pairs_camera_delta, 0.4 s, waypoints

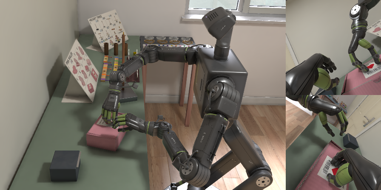R -147 128 1576, -4 87 49, -23 47 -85, 30, tips 15 25 124, 21 70 126, 4 70 125, -12 70 122, -27 72 109. L -117 148 1441, -83 39 40, 53 78 32, 23, tips 15 -28 125, 21 -66 125, 4 -66 126, -12 -65 121, -28 -68 109. Base. Camera 1755, 4 -87 -49

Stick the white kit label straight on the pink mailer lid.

R: position x=+3 y=-35 z=+6 rotation rx=+0.0 ry=+2.6 rz=+1.3 grip=-1 thumb thumb_x=+0 thumb_y=+0 thumb_z=+0 index index_x=+0 index_y=+0 index_z=-1 middle middle_x=+0 middle_y=-1 middle_z=+0 ring ring_x=+0 ring_y=+0 ring_z=+0 little little_x=+0 little_y=+0 little_z=+0 | L: position x=+0 y=+0 z=+0 rotation rx=-0.1 ry=+0.0 rz=+0.0 thumb thumb_x=+0 thumb_y=+0 thumb_z=+0 index index_x=+0 index_y=+1 index_z=+0 middle middle_x=+0 middle_y=+0 middle_z=+0 ring ring_x=+0 ring_y=+0 ring_z=+0 little little_x=+0 little_y=+0 little_z=+0
